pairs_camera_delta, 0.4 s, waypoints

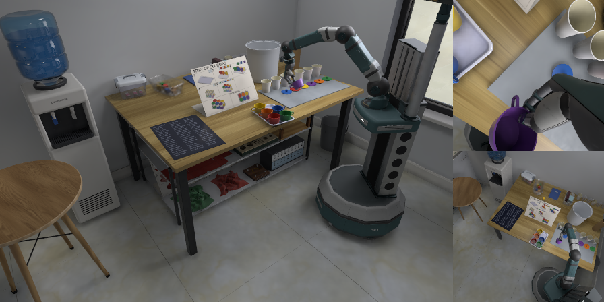R 438 -425 2020, 50 85 -17, -26 33 91, 0, tips 15 41 123, 20 54 125, 4 52 125. Base. Camera 1678, -4 -83 -56

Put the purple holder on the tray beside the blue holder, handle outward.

position x=-31 y=+13 z=-17 rotation rx=+7.7 ry=+30.7 rz=+10.7 thumb thumb_x=+1 thumb_y=+11 thumb_z=-4 index index_x=+0 index_y=-9 index_z=-4 middle middle_x=+0 middle_y=-4 middle_z=-2 | base forward=+0 left=+0 turn_left=+0.0
